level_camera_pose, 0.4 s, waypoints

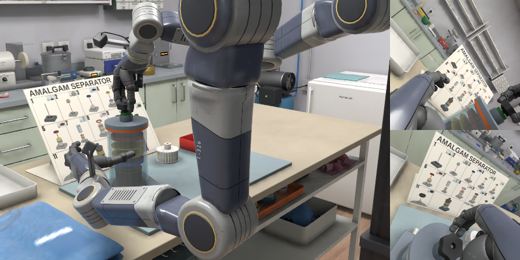R -175 254 1114, -1 100 -1, -48 1 88, 48, tips 15 16 125, 24 78 126, 7 78 125, -10 41 65, -22 39 59. L -215 342 1016, 38 -10 92, 92 0 -39, 96, tips 15 28 114, 21 -122 114, 4 -122 115, -13 -123 112, -28 -118 92. Base. Camera 515, 0 28 96, 100 0 0
R456564529499600499452501588048t500500500i500500500m500500500r500500500l500500500 L446585504538490592592500461096t500500500i500500500m500500500r500500500l500500500 B500500500

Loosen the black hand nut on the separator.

R456564528500600500527500596048i501500500r500500501 L446585504538490592592500462096t500499500i500500499l500499498
